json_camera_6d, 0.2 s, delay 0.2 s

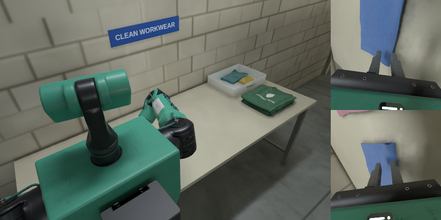R -296 343 1230, -33 37 87, 47 86 -19, 22. L -442 412 1151, -32 38 87, 48 85 -19, 22. Base. Camera 1025, -5 -81 -58
{"right": {"position": [-0.296, 0.343, 1.230], "rotation": [0.818, -0.348, 0.458, 0.473, 0.860, -0.191], "gripper": 0.022}, "left": {"position": [-0.442, 0.412, 1.151], "rotation": [0.813, -0.359, 0.459, 0.485, 0.854, -0.191], "gripper": 0.022}, "base": [0.000, 0.000, 0.000]}

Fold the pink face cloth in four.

{"right": {"position": [-0.294, 0.336, 1.221], "rotation": [0.818, -0.348, 0.458, 0.473, 0.860, -0.191], "gripper": 0.035}, "left": {"position": [-0.441, 0.404, 1.142], "rotation": [0.813, -0.359, 0.459, 0.485, 0.854, -0.191], "gripper": 0.036}, "base": [0.000, 0.000, 0.000]}
